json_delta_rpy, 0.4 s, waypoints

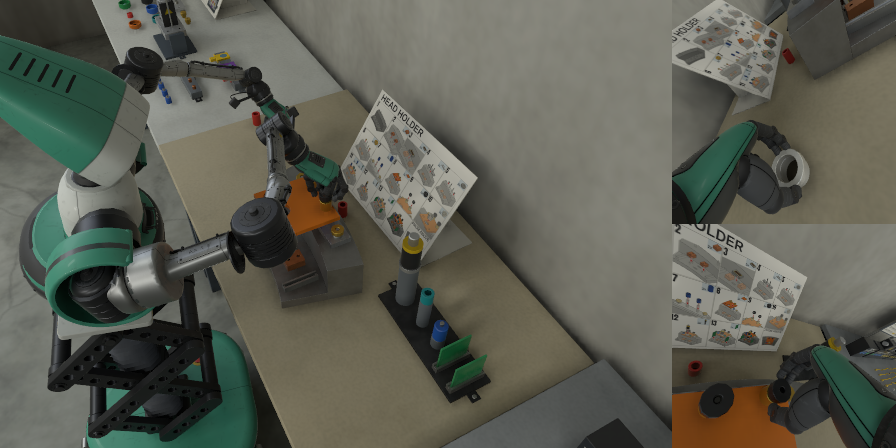R 512 50 225, 0 0 -100, 91 -41 0, 35, tips 16 22 124, 24 72 125, 7 72 125, -10 43 56, -22 42 51. L 484 501 36, 0 0 -100, -65 76 0, 50, tips 15 -15 124, 25 -79 126, 7 -80 125, -10 -43 56, -22 -42 51. Base. Camera 277 -881 1168, 18 65 -74, 96 -28 -1

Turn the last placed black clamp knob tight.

{"right": {"position": {"x": 0.0, "y": -1.1, "z": 0.9}, "rotation": {"roll": 0.0, "pitch": -0.1, "yaw": 56.2}, "grip": 0.39, "thumb": {"thumb_x": -1.0, "thumb_y": -1.0, "thumb_z": 0.0}, "index": {"index_x": -0.2, "index_y": 0.6, "index_z": 0.0}, "middle": {"middle_x": 0.0, "middle_y": 0.4, "middle_z": 0.0}, "ring": {"ring_x": 0.0, "ring_y": -2.3, "ring_z": 4.4}, "little": {"little_x": -0.1, "little_y": -1.2, "little_z": 4.2}}, "left": {"position": {"x": 0.2, "y": 0.0, "z": 0.0}, "grip": 0.36, "thumb": {"thumb_x": 2.8, "thumb_y": -35.0, "thumb_z": -10.0}, "index": {"index_x": -2.3, "index_y": 18.9, "index_z": -3.2}, "middle": {"middle_x": -0.4, "middle_y": 18.1, "middle_z": -5.0}, "ring": {"ring_x": -0.1, "ring_y": -0.2, "ring_z": -0.2}, "little": {"little_x": 0.4, "little_y": 0.0, "little_z": 0.0}}, "base": {"forward": 0.2, "left": 0.0, "turn_left": 0.0}}
